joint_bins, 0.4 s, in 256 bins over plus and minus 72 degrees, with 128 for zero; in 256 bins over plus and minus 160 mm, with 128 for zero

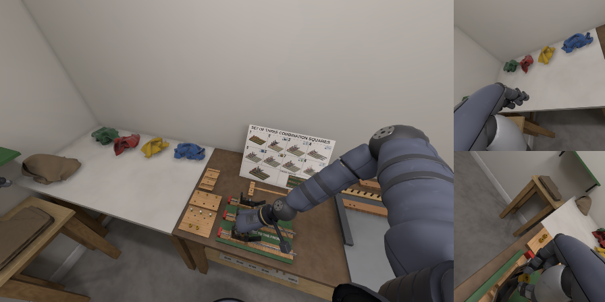R joints 89 45 -146 116 -30 -10 87, 363 -139 80, 11 5 -99, 18 98 7, 3, tips 15 34 125, 16 58 125, 7 45 63, -10 42 56, -22 42 51. L joints 103 97 -69 133 91 -87 37, 373 372 478, 0 0 -100, -100 0 0, 96, tips 15 12 123, 21 -106 124, 4 -106 125, -13 -107 122, -28 -104 102. Torso joints 891. Base. Camera 132 -18 746, 71 -18 -68, -24 -97 0

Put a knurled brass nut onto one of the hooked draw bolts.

103 136 151 142 160 74 120 1 128 128 128 128 128 128 128 128 128 128 128 128 128 128 128 128 128 128 128 128 128 127 255 128 128 128 128 128 128 128 128 128 128 128 128 128 128 128 128 128 128 128
